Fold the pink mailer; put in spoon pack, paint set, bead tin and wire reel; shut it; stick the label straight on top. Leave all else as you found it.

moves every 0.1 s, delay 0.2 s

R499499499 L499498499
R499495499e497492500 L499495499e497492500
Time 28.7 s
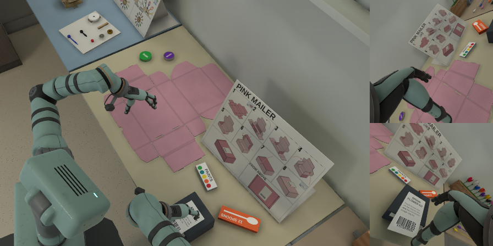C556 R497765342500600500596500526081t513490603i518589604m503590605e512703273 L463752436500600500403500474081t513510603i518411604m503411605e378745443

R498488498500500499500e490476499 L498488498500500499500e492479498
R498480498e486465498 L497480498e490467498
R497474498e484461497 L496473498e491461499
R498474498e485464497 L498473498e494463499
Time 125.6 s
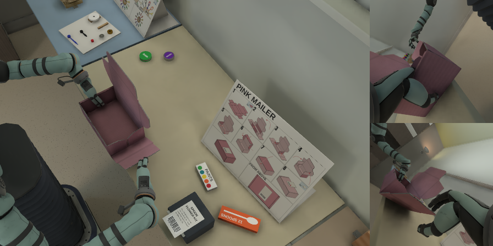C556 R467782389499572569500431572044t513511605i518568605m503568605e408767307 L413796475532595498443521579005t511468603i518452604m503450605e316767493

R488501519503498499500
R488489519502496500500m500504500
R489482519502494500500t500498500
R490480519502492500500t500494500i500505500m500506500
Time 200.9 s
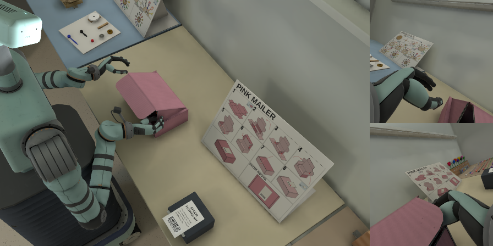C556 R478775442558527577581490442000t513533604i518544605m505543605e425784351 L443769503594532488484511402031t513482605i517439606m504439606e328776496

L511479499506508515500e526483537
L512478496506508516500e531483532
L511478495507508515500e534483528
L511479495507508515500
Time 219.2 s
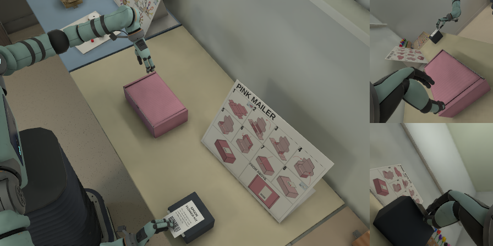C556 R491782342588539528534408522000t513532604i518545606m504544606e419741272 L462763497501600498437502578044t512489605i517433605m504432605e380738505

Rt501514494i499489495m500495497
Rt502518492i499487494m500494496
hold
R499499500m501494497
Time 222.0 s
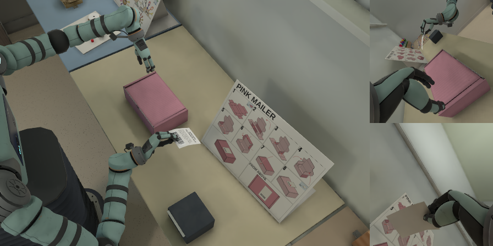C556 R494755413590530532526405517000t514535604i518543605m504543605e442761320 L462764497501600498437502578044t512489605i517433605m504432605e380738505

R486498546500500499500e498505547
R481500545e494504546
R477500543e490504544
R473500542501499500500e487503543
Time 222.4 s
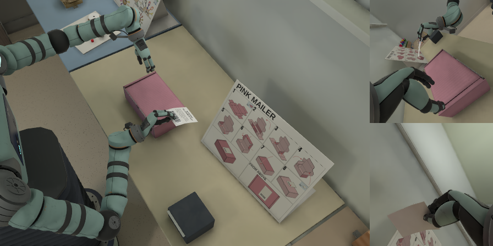C556 R487755437591528532524404517000t514535604i518543605m504543605e441764341 L462764497501600498437502578044t512489605i517433605m504432605e380738505

R471500541e484501543
R470500541e482499543
R470500541e480496543
R472500538e482492540
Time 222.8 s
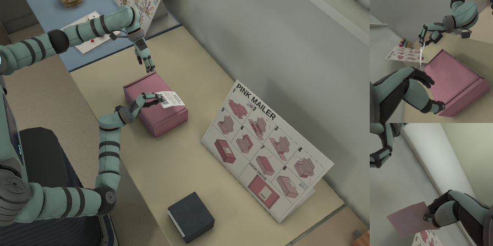C556 R476755454590528532524404516000t514535604i518543605m504543605e434765360 L462764497501600498437502578044t512489605i517433605m504432605e380738505

R482499523e491492525
hold
hold
hold
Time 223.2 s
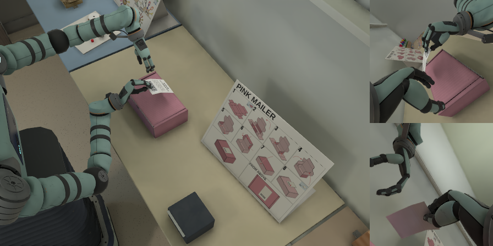C556 R468756465590528532524404516000t514535604i518543605m504543605e429762371 L462764497501600498437502578044t512489605i517433605m504432605e380738505

hold
Rm500493495
hold
R500498498
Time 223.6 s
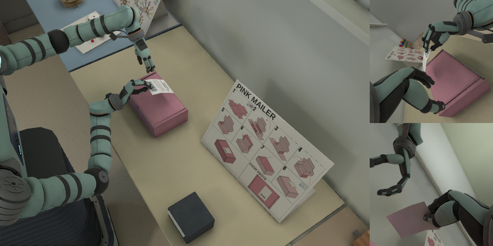C556 R468756465590528533524404516000t514535604i518543605m504542605e429762371 L462764497501600498437502578044t512489605i517433605m504432605e380738505

hold
hold
hold
hold
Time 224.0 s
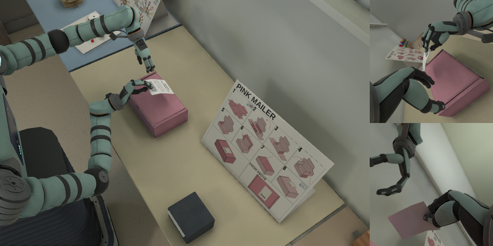C556 R468756464590528533524404516000t514535604i518543605m504542604e429762371 L462764497501600498437502578044t512489605i517433605m504432605e380738505

R499504498499499499500 L508498489500498500500
R499510498497498498500 L518498478500495500500
R500512497497498498500 L522499474500495500500
R500512497498498499500 L522499474500495500500
R499512498498498499500 L521498475501495499500
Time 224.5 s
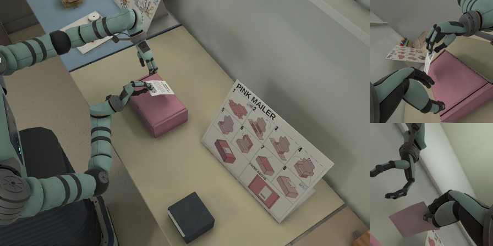C556 R468759464590527533522404519000t514535604i518543605m504542604e429763370 L467764492501600498433502575044t512489605i517433605m504432605e385738501

R499512498497498498500 L520498475501495499500
R497511498 L520499475500494500500
R496510497500499500500 L520500476500495499500
R496511496 L515511481500496499500
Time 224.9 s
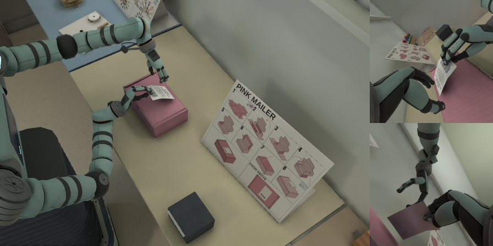C556 R468765464590527535519405523000t514535604i518543605m504542604e429764369 L477764481501600499428502569044t512489605i517433605m504432605e392738495

R496511496 L509522487
R496511497e498500502 L503528493500499500500
R497510497e500498502 L499527497
R498505498 L499522499
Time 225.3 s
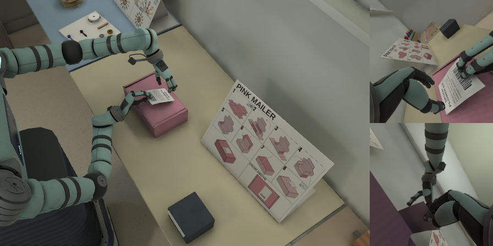C556 R466771463590527536519405523000t514535604i518543605m504542604e427766368 L483771474501600499424502566044t512489605i517433605m504432605e395741490

L499514499
L499507498
Rt502516493i498490496m500494497
hold
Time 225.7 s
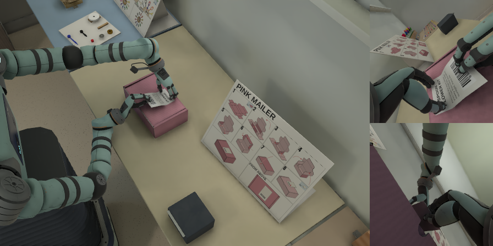C556 R466773462590527536519405523000t514534604i518543605m504542604e427765369 L483778474501600499424502565044t512489604i517433605m504432605e395743488

Lt501499500
Lm500500501
hold
Rt501512495i501492497m501496498 L498506500i501499500
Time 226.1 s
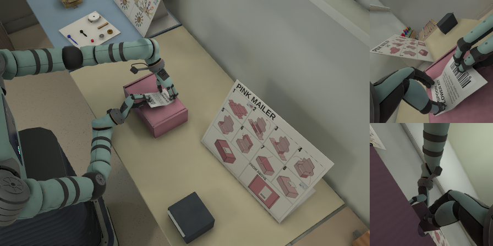C556 R466773462590527536519405523000t514535604i515543605m503542604e427765369 L483778473501600499424501565045t512490604i517433605m504433605e395743488

R500497499t500504498i501498499m500498499 Lt502498500
R500496499t500499500i500501500m500501500
R501495500t500499500
R501495500t500498500i499502500m500502500 Lt502498501i499500500
R501495500t500498500i499503500m500503500
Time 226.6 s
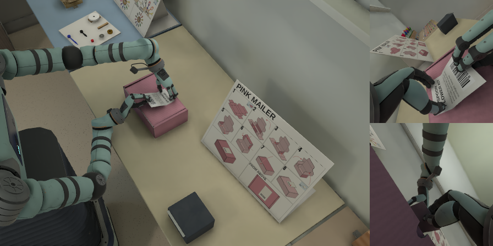C556 R466772462590527536519405523000t514533604i516544605m503543605e427765369 L483778474502600499424502565045t512490604i518432605m504432605e395743489

Rt500494500i499507500m500508500
R499497498t499491500i501509500m500510500
R497498497t498490500
R496499497t498492500i502505501m500505501
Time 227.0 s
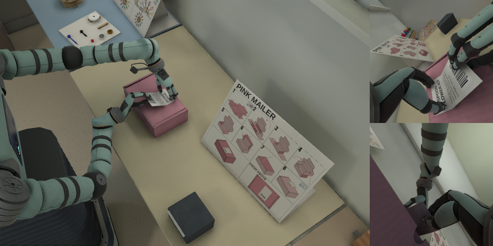C556 R466771462590527536519405523010t515527604i515549605m503550604e428765368 L483778474501600499424502565045t512489605i517432605m504432605e395743488

R496498496t497495500 Lt503498500
R496498496i501501500
R495498496t496501499i501500500 Lm499500501
Rt495503499
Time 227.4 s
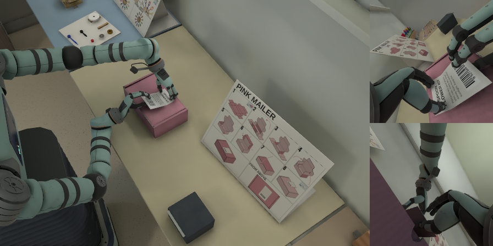C556 R465771462590527536519405523025t515517605i517554606m503555605e427766367 L483778474501600499424502565045t513489604i517432605m504432605e395743489

Rt496505499
Rt497505499 Lt499499501
Rt498505499 Lt499500501m500498501
Rt498505499 Lt498500501m500497501
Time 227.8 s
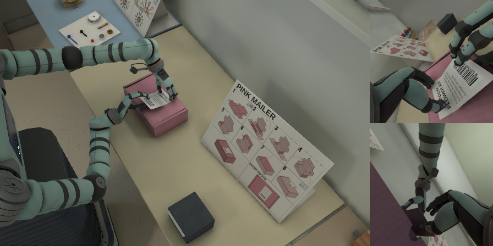C556 R464771461590527536519405523023t512519604i518554606m503555605e427766367 L483778473502600499424502565042t515488604i517432605m503434605e395743489

R499499498t498505499 Lt498501500
Lt497502500
R498499498t501502500
Lt496502500m500496501
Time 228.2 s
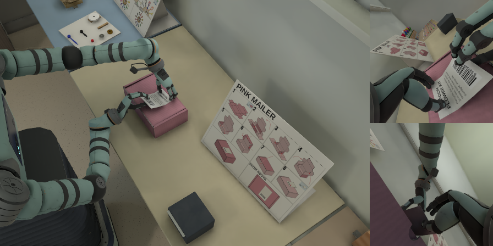C556 R464771461590527536519405523018t510524604i518554606m503555605e427766366 L483778473501600499424502565042t515487605i517432605m503434605e395743489

R499499499t502500501
R499499499 Lt495503500
hold
Rt501500500 Lm500495501
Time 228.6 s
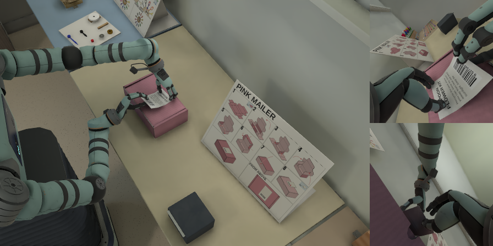C556 R463771460590527536519405523018t512524604i518554606m503555605e427767366 L483778473501600499424502565042t515487605i517432605m503434605e395743488

Lt494503500
Lm501495500
Lt494504499
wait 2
R501500501 Lt494504500
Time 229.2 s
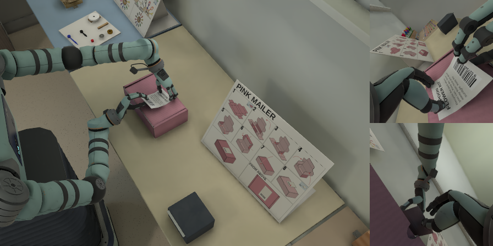C556 R463771460590527536519405523017t513524604i518554606m503555605e427767366 L483779473501600499424502565044t514488604i517432605m504431605e395743488

L499506501m500498501
hold
hold
R493499495 Lt497502501i501501500
R487499490 Lm499499502
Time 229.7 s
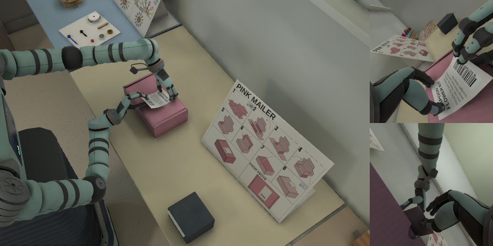C556 R463771460590527536519405523017t513524604i518554606m503555605e427767366 L483779473501600499424502565046t511490604i517432605m504431605e395743488

R485499489
R487499488 Lt498502500
R494498483e505504484 Lt498501500i499500500m500499501
R503497478 Lt501498500i499502500m500501500
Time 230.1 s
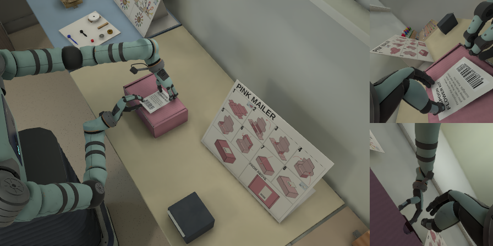C556 R458771456589527536519405523017t513524604i518554606m503555605e426770361 L483778473502600499424502565045t511490605i518433605m503432606e395743488

R514495472 Lt502493499i499505499m500503499
R521494466 L499505501t502491499m500504499
R526493462e520494462 L497499500t502493500i500503500
R529492461 L495491496t501495500i500499500m500501500
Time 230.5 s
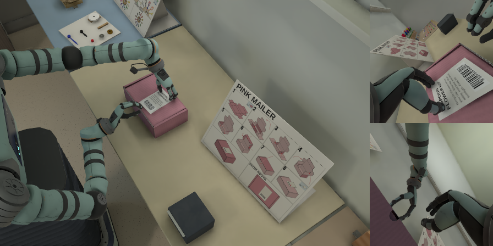C556 R461770445589527536519405523017t513524604i518554606m503555605e431770349 L483778473501600499424502565043t512489604i517436605m504432605e395743488

R529491460 L486489490
R527491459 L477493485t500505500i500495500m500497500
R527491459e514484462 L480499486
R525491463e513482466 L487504492
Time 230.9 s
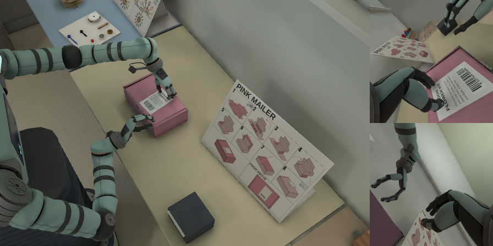C556 R474767428589527536520405524017t513524604i518554606m503555605e439766330 L479776471501600499424502565036t513484604i517436605m504434605e390746492

R516495478 L494509496
R506499493 L498511499
hold
Lm500500501
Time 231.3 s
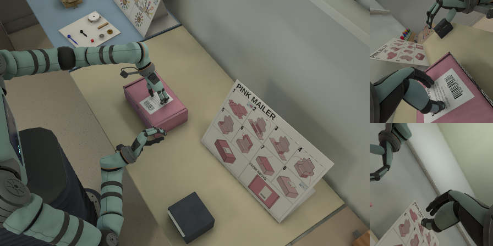C556 R483764415589527536519405523017t513524604i518554606m503555605e442761321 L475779468502600499424502565044t513489604i517432605m504432605e387748492

L498497500
L495490498t500501501m500501501
L487488491
L479493486
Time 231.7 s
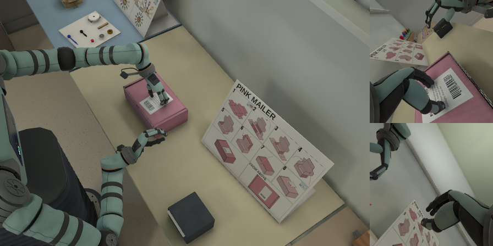C556 R483765416590527536519405523017t513524604i518554606m503555605e442761321 L474778468501600499424502565044t513489604i517432605m503432605e386748493

L481500488
L488505492
L495509496
L499510499
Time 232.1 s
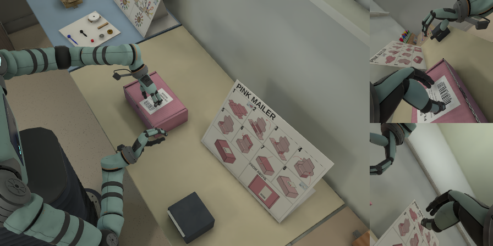C556 R482764416590527536519405523017t513524604i518554606m503555605e442761321 L467777463502600499424502565045t513489605i517432605m503433606e381751495

L500506500
hold
Lt500499500m500499500
hold
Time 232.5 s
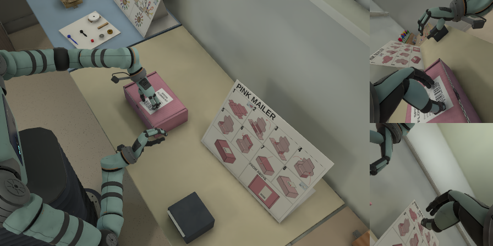C556 R482764415590527536519405523017t513524604i518554606m503555605e442761321 L467779462502600499424502565045t513490605i517432605m503433605e381751495

Lt500498499
hold
Rt500497500i500503500m500503500 L499503500
Rt500491500i500509500m500508500 L499497500t500497500
Rt500486500i500514500m500513500 L498488501t500500501i500497500m500495500
Rt500483500i500517500m500516500 L495475505500499499500t500508500i500491500m500490500e500492506
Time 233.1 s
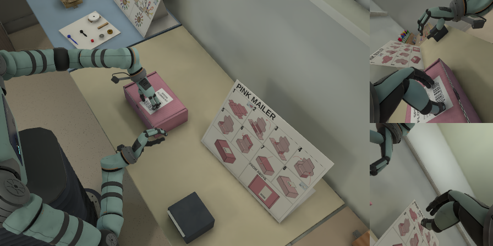C556 R483765416590527536519405523023t513522604i518557606m503557605e442761321 L467779462501600499424502565044t513489604i517432605m503432605e381751495

Rt500485500i500515500m500515500 L491467512500497499500t500513500i500487500m500487500e496488511
L482475524500495500500t500512500m500491500e485489517
L475486534500493500500e474494520
L472492539500492500500e469496520
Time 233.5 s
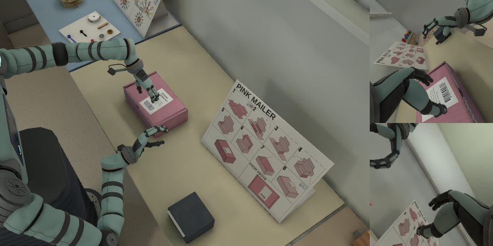C556 R483764416590527536519405523058t513505604i518575606m503575606e442761321 L463768469502600499421502562066t513499604i517421605m503420605e377747501

Rt500499500 L472493540500491501500e467494518
L472493540500491501500e467492516
L472493539500492501500e468492514
L472493539500492501500e468492512
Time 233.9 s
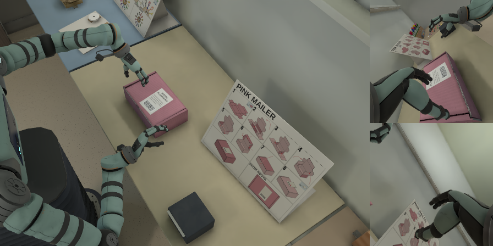C556 R483764416590527536519405523061t513502604i518576606m503576605e442761321 L450765486502600499414502551071t513503605i517419605m503420605e362744509

L472492539500492500500e469491510
L472492539500492500500e470490508
L474493536500492501500e474490506
L484495522501495501500
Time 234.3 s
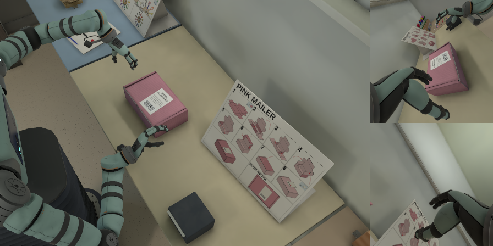C556 R483764416590527536519405523061t512502604i518576606m503576605e442761321 L438763504502600499408503540071t513503605i517419605m503419605e347740514

hold
L500498499
hold
hold
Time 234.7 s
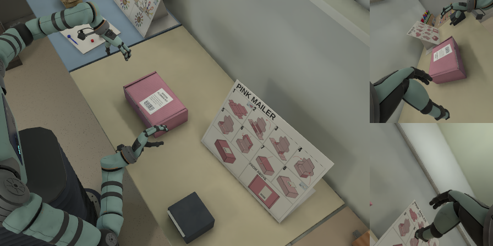C556 R483765416590527536519405523061t512502604i518576606m503576605e442761321 L434762510502600499407502536071t513503605i517419605m503419605e343738514

hold
R498498498 L499498498
R498498498 L499498498
R499498498 L499498498
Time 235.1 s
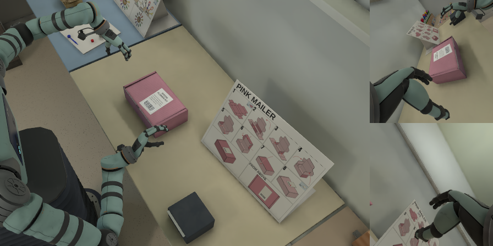C556 R482764416590527536519405523061t512502604i518576606m503576605e442761321 L434762510501600499407502536071t513503605i517419605m503419605e343738514

hold
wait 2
R498498518499500505500 L514502483500494500500
R496498537497499510500 L529506467500488500500
R496499543497499512500e503502540 L535508462500486499500
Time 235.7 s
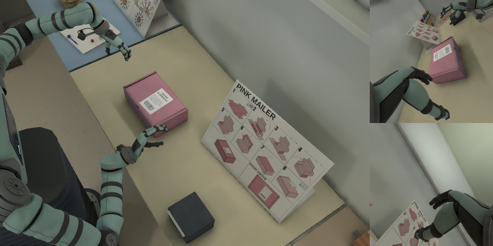C556 R482764417589528535520405524061t512502604i518576606m503576605e442762324 L435762509501600499406501534071t513503605i517419605m503420605e345739514

R496498544497499513500e503499541 L535508461500486499500
R494498544497498513500e500499541 L534508461500487499500e538516484
R494500540497498512500e498497538 L533507461500487499500e539515481
R496504528498499509500 L533507460500486499500e541513478
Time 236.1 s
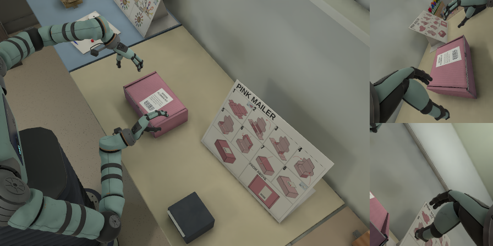C556 R480765436582545535537411528061t512502604i518576606m503576605e442762342 L450766493501600500401501514071t513503605i517419605m503419605e360744510

R497509515499499505500 L534508461500486499500
R498510506 L534508461500487499500
R499509501 L531509464500488499500
R499508499 L520513475501491500500
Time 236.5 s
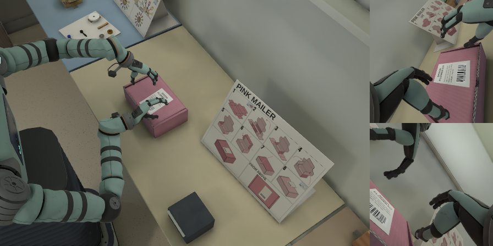C556 R479769448576555534546417531061t512502604i518576606m503576605e441763350 L465770477502600500400502493071t513503605i517419605m503419605e378749499

R499506499 L509517487
R499503499 L503516495500499499500
L500511499
L499505500500501500500
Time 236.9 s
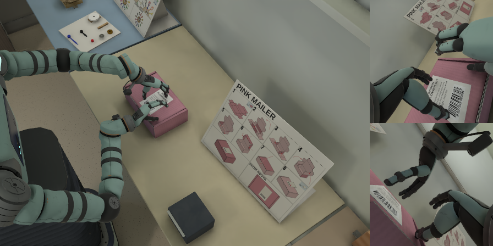C556 R479772448576555535546417531060t512504604i518576606m503576605e440763350 L473777468502600501401502483071t513503605i517419605m503419605e383752492

Rt501497500 L499502499500502500500
L500501499500503500500
R500499500t501496500 L500501500500504501500
L499501500499504501500m501499501
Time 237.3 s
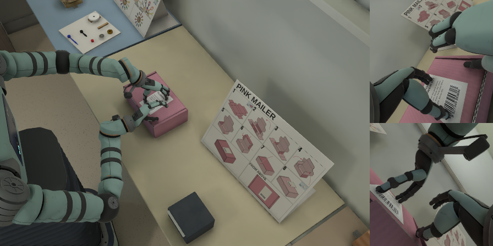C556 R479772447576555535546417531059t512504605i518576606m503576605e440763350 L473779468503600501401503485071t513503605i517419605m503419604e383753493

Rt501495500 L499501499499503501500
Rt502495500 L499501499500503501500
L500501499500504501500
Lm502500501
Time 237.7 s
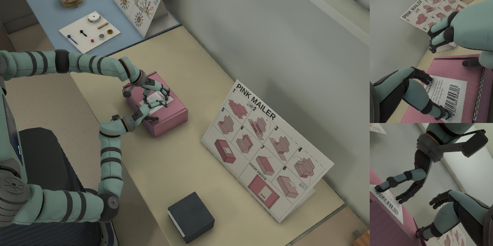C556 R478772448576555535546417531060t512504605i518576606m503576605e440763350 L473779468503600500401503490071t513503605i517419605m503419605e382752493

Rt502494499
hold
Lm501500501
Rt503493499
hold
L499502499
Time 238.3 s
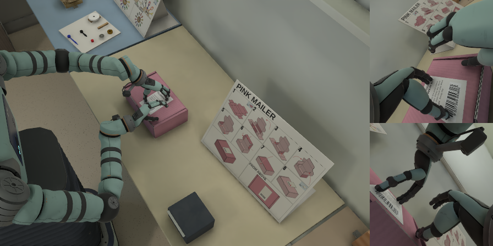C556 R479772448576555535546417531060t512503604i518576606m503576605e440763350 L474779468503600501400503492071t513503605i517419605m504419605e382752493

R500501500 L499503499
R500503500 L499505500500501500500
R500503500t503493500 L499505500500502500500m500501501
L499504500499503501500
Rt503490499 L500504500499503501500
L500504500500503501500
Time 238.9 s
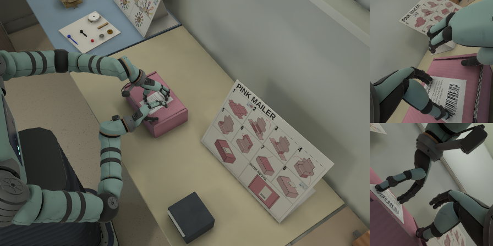C556 R478772447576555535546417531059t512505605i518576606m503576605e440763350 L473779468505600501400505494071t513502605i517419605m503418605e381752494

Rt504489499 L499504500500504501500
Rt504488499 L499504500499504501500t498499500
L499505500500504502500m502501501
Rt504487498 L499505500500504502500
